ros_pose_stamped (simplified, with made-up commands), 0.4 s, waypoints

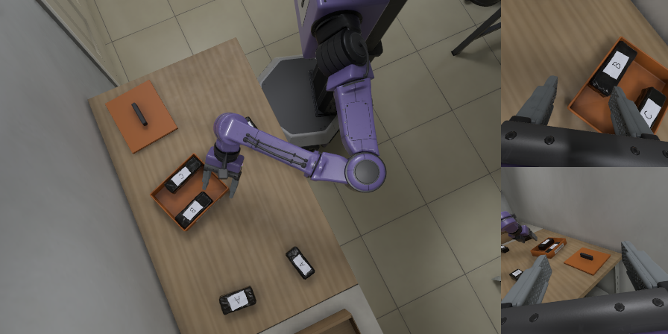R 497 -144 292, 45 89 -9, 89 -45 2, 94. L 415 506 111, 27 59 -76, 91 -41 1, 69. Base. Camera 345 643 1118, -3 -18 -98, -99 12 0
right_pose: {position: {x: 0.4975, y: -0.1440, z: 0.2922}, orientation: {x: -0.625, y: -0.393, z: -0.578, w: 0.348}}
right_gripper: {position: 0.0940}
left_pose: {position: {x: 0.4155, y: 0.5065, z: 0.1111}, orientation: {x: -0.787, y: -0.510, z: -0.292, w: 0.186}}
left_gripper: {position: 0.0694}
base: {forward: 0.0000, left: 0.0000, turn_left: 0.000}

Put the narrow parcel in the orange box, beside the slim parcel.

right_pose: {position: {x: 0.4975, y: -0.1441, z: 0.2922}, orientation: {x: -0.626, y: -0.393, z: -0.578, w: 0.348}}
left_pose: {position: {x: 0.3013, y: 0.6360, z: 0.0976}, orientation: {x: -0.636, y: -0.702, z: -0.217, w: 0.235}}
base: {forward: -0.0001, left: 0.0000, turn_left: 0.000}
